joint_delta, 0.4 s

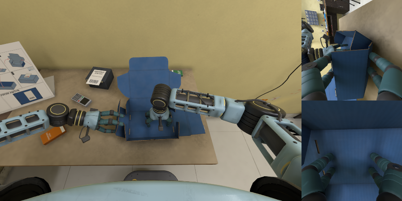R joints 56 25 -83 102 58 -89 -16, 388 -37 17, 0 0 -100, -3 100 0, 78, tips 19 -47 131, 19 47 131, -19 47 131, -19 -47 131. L joints 34 79 -71 116 142 -40 -100, 344 142 91, 4 -89 -45, -2 45 -89, 71, tips 19 45 131, 19 -43 131, -19 -40 131, -19 44 131. Torso joints 673. Base. Head 0 56. Camera 121 2 602, 56 0 -83, 0 -100 0

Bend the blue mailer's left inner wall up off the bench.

R494500496494496509500501t500501500i500502501m500500501r500500500 L523568501505393463583479t500490500i500513499m500512499r500484499 B500500500
